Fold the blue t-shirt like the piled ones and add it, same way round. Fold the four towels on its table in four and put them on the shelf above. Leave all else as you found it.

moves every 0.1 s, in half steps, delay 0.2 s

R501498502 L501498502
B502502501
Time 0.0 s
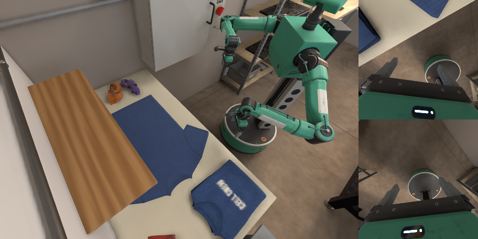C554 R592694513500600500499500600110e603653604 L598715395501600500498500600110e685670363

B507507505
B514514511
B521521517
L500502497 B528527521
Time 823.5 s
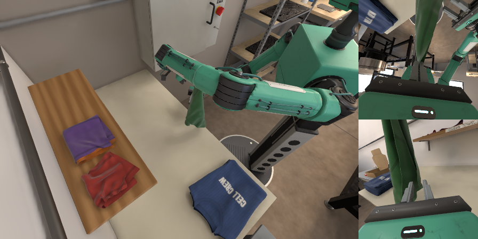C554 R529700428466504406406500534025e637695507 L532641410576564493510499600002e546583342

R491500474
R490498475e481498487
R491498477e479496488
R494498485
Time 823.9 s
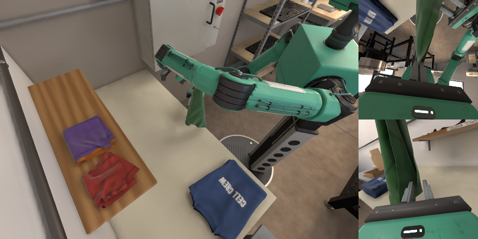C554 R527701423466504406406500534025e635695504 L532641410576564493510499600002e546583342

hold
R503498500
hold
hold
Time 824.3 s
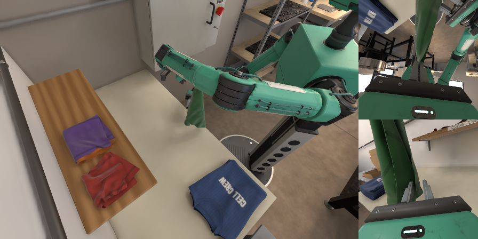C554 R525701420466504406406500534025e632695503 L532641410576564493510499600002e546583342

hold
hold
hold
hold
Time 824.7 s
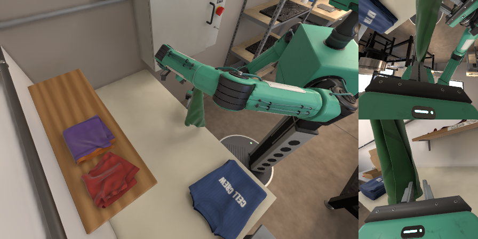C554 R526701420466504406406500534025e633695503 L532641410576564493510499600002e546583342

hold
hold
hold
hold
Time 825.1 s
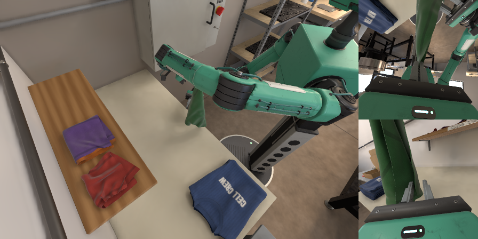C554 R526701420466504406406500534025e633695503 L532641410576564493510499600002e546583342

hold
hold
hold
hold
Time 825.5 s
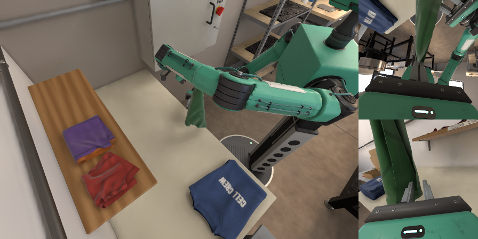C554 R526701420466504406406500534025e633695503 L532641410576564493510499600002e546583342

hold
hold
hold
hold
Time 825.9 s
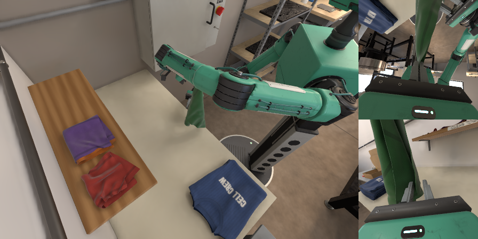C554 R526701420466504406406500534025e633695503 L532641410576564493510499600002e546583342

hold
hold
hold
hold
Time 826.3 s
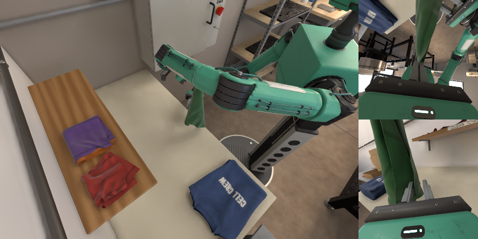C554 R526701420466504406406500534025e633695503 L532641410576564493510499600002e546583342

hold
hold
hold
hold
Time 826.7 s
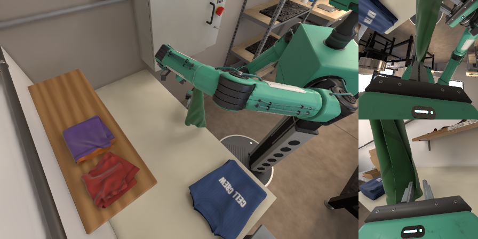C554 R526701420466504406406500534025e633695503 L532641410576564493510499600002e546583342

hold
R502498499500500500494
R502498499500500500488
hold
R502500499500500500495
hold
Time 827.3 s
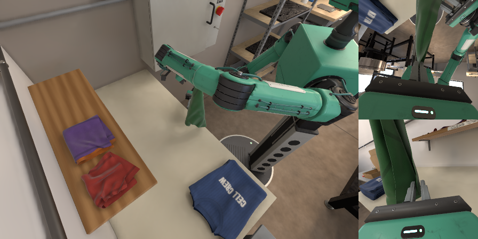C554 R526701420466504406406500534013e632695503 L532641410576564493510499600002e546583342

R502498499498500501495
hold
R503498498
hold
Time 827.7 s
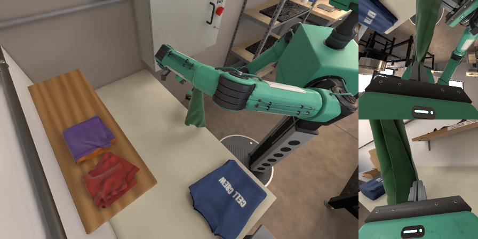C554 R525701420466503406406500534002e633695502 L532641410576564493510499600002e546583342

hold
hold
hold
hold
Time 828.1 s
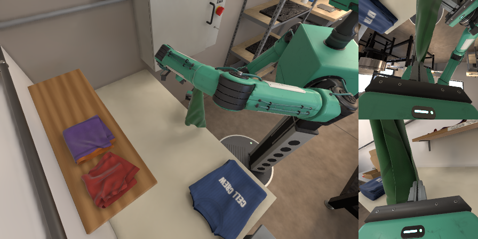C554 R526701420466503406406500534002e633695502 L532641410576564493510499600002e546583342

hold
hold
hold
hold
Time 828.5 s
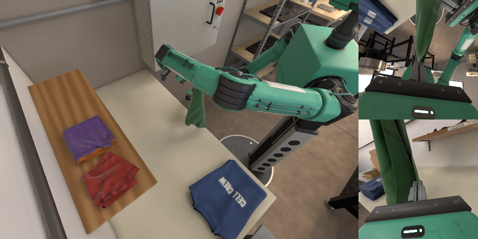C554 R526701420466503406406500534002e633695502 L532641410576564493510499600002e546583342

hold
hold
hold
R505496504503502498500 L502498496502512506500e501492514
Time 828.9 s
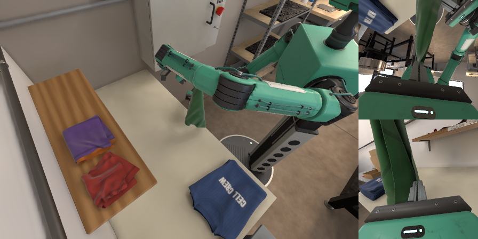C554 R526701420466503406406500534002e633695502 L532641410576564493510499600002e546583342

R509492506508502497500 L499498491504524512500
R513490508508502497500 L497498492506528515500
R513490508508502497500 L496498491506528515500
R512492506508502497500 L496498488506526515500
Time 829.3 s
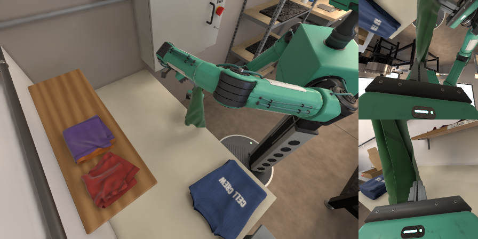C554 R527700421465507407406500535002e633694506 L531641409570570485524498597002e546581343

R511488505508502497500 L496500488507526513500
R511488505508502497500 L496500488507528513500e505486504
R512488506508502497500 L497500490505528514500
R513486508506502498500 L497500490506528515500
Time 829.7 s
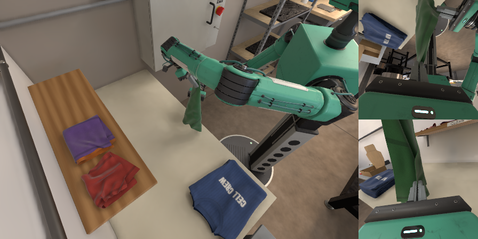C554 R529698422464513408407501536002e634692510 L530642407560576477540496591002e547579343

R513488508508502497500 L496500488508528514500
R511488505508502497500 L495500486508526514500
R509486506509502499500 L495500486505526514500
R514486505508502497500 L496500488507528513500
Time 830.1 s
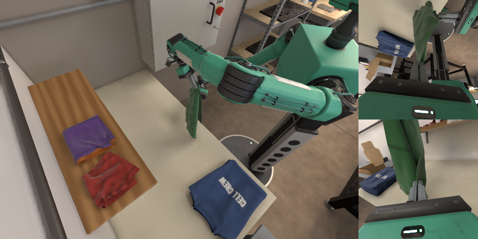C554 R531696424463520409408500538002e634689517 L529642404544584469561498580002e548575341

R515486507508504497500e494482529 L496500488508528511500e506486488
R514484505508504497500 L497500485510528510500
R514484505510506497500 L497502485511528509500
R517484503510508497500 L495504484512528506500
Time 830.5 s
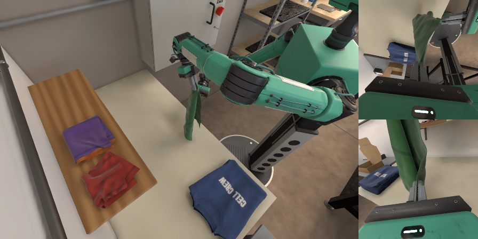C554 R533693425461526412409500540002e634686523 L527643401530589466576499565002e550572337

R518484502510508497500 L493502483512526506500
R520482500510506497500 L494504485512528506500
R522480499510506497500 L495504484510528507500
R522478499509508496500e499490513 L495506484512528506500
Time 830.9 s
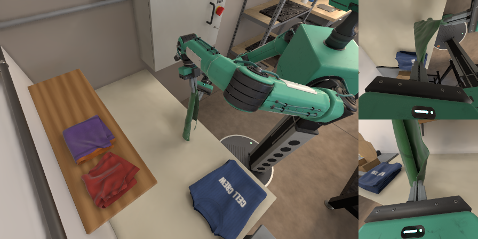C554 R537690426457534416411499545002e634683528 L525644398519593469588498548002e551572331

R522480499509508496500 L494504482512528506500
R523480498509508499500 L494506482512528506500e508502467
R522480496509508499500 L494506482512528506500
R524478495510508497500 L493506483513528508500
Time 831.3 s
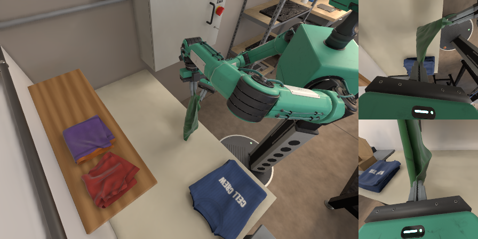C554 R541686426453541422414497550002e635682530 L524645395508596475596499529002e552573323

R524478495510508497500 L494506485513528508500
R524478495510508497500 L495506484512528506500
R521478495509508496500 L497506482512528506500
R520478493509508496500 L495506484512528506500
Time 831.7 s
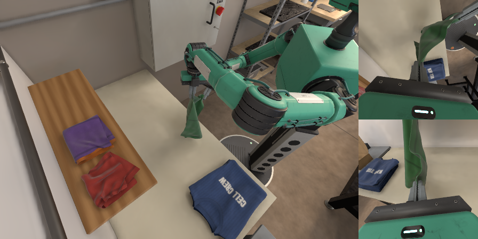C554 R546682425449547428417495555002e636683528 L522647391499599483600502508002e555575314

R520478493510506497500 L497508485512528506500
R520476493510508497500 L497508485512528503500e513512466
R520476493509510496500 L497506485512528499500
R520476493508510494500 L499506486512526496500
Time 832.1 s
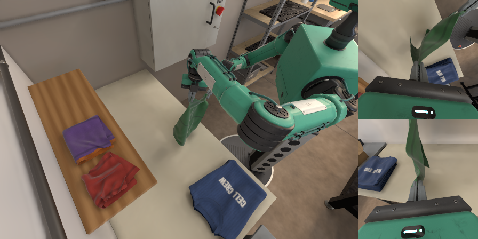C554 R549678424447553434419493559002e635684526 L521649388493599492599506490002e557578308

R520478490508510494500 L499508486514528495500
R520478490511510495500 L498508487514528495500
R520476490511510495500 L498508487514528495500
R520476490510510493500 L498508487514528495500
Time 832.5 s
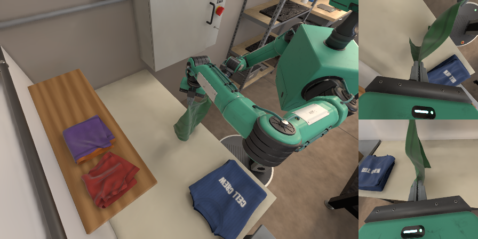C554 R553673422444560443424492565002e630686520 L520651385496600504595505468002e560583298

R521476488508510494500 L499508486514528495500
R521474488508510494500 L499508486513526498500
R522474489511510495500 L501508487512526496500
R521474488511510495500 L501508487514528495500e508516484
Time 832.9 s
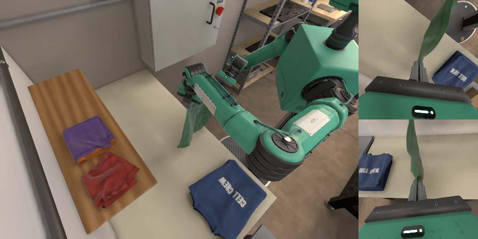C554 R557667419443566451429491570002e622686514 L519653381501599515586507450002e563588292

R521474488508510494500 L499508488514528495500
R522474486508508494500 L501508487514528495500
R521474488511510495500 L502510489512528496500
R519472486511510495500 L501510487512528496500
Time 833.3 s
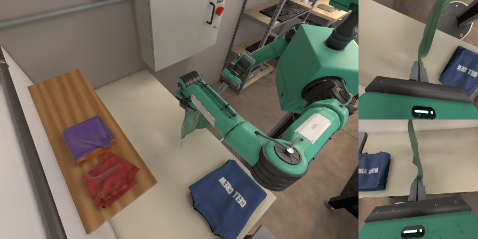C554 R562662416443572460433488574002e614684505 L519655379509597524575509434002e565592288

R519474486508510494500 L502508489512526496500
R513482491505506496500 L504504495509516499500
L503500500
hold
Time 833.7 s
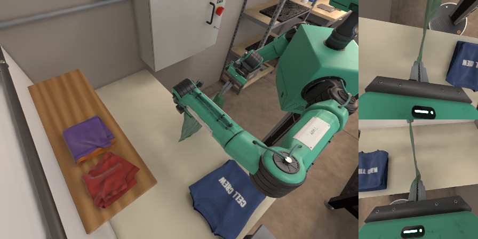C554 R565658413443576468438486577002e606681496 L519658376515594530563514423002e566596286

hold
hold
hold
hold
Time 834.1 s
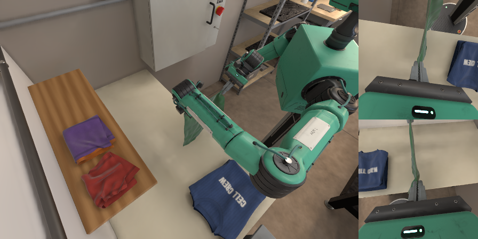C554 R565657414443576468438486577002e605681496 L519657376515594530563514423002e566596286

hold
hold
hold
hold
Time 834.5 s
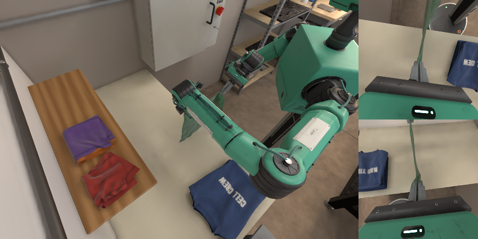C554 R565657413443576468438486577002e605681496 L519657376515594530563514423002e566596286

hold
hold
hold
hold
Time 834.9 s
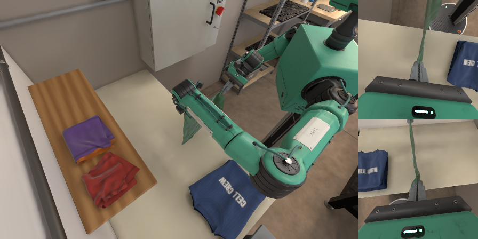C554 R565657413443576468438486577002e605681496 L519657376515594530563514423002e566596286

hold
hold
hold
hold
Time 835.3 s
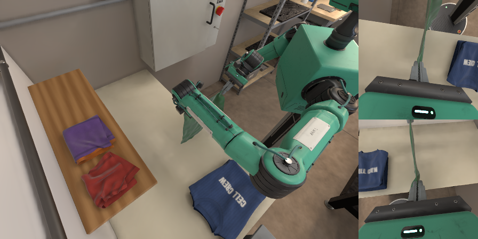C554 R565657413443576468438486577002e605681496 L519657376515594530563514423002e566596286

hold
hold
hold
hold
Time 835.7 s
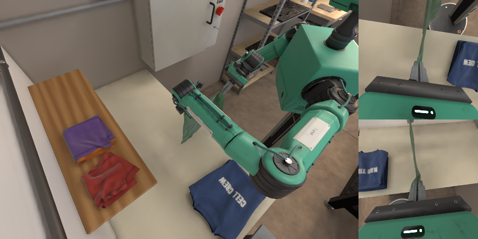C554 R565657413443576468438486577002e605681496 L519657376515594530563514423002e566596286

hold
hold
hold
hold
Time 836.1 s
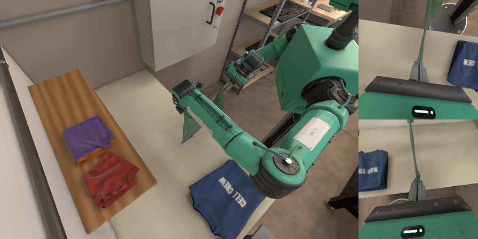C554 R565657413443576468438486577002e605681496 L519657376515594530563514423002e566596286

hold
hold
hold
hold
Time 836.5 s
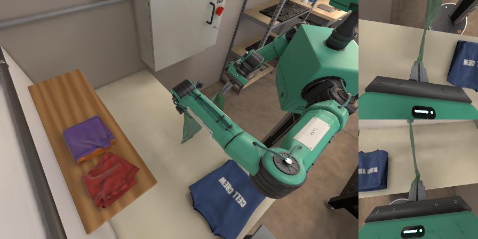C554 R565657413443576468438486577002e605681496 L519657376515594530563514423002e566596286

hold
hold
hold
hold
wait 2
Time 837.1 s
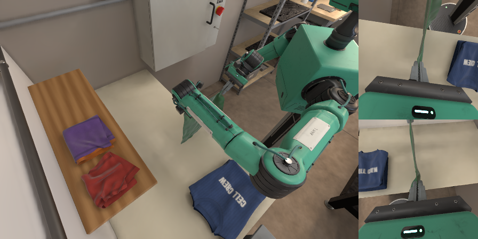C554 R565657413443576468438486577002e605681496 L519657376515594530563514423002e566596286

hold
hold
hold
R489514505504502495500 L487514502497500502500
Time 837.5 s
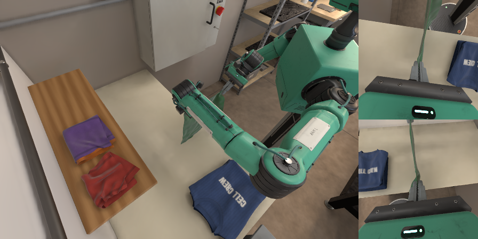C554 R565657413443576468438486577002e605681496 L519657376515594530563514423002e566596286

R477528509509502489500 L471530504493500507500
R472536515511502485500 L465538510491500509500
R474534522511502487500e490480527 L470536519493500507500e475502533
R477532529509502489500e487470547 L473532527496498505500
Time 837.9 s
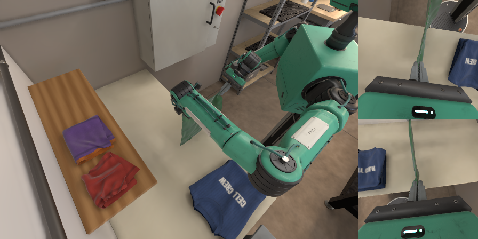C554 R561662414448580472438486577002e605681496 L514662376513596527562514423002e563598290

R479528535507502490500e494476544 L477528534
R477526536507502493500 L479526535500500503500
R476524535505502494500 L476524535
R476526535507502493500 L474524536
